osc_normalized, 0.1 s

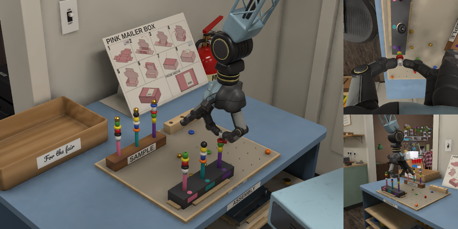R 585 73 153, 5 2 -100, 95 31 6, 11, tips 0 -20 158, 30 115 165, 0 15 160, -30 114 166. Camera -453 796 919, 77 -42 -49, -47 -88 1

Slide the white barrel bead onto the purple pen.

[0.000, 0.000, 0.000, 0.000, 0.000, 0.000, 1.00, 0.000, 0.000, 0.000, 0.000, 0.000, 0.000, 0.000, 0.000, 0.000, 0.000, 0.000, 0.000]
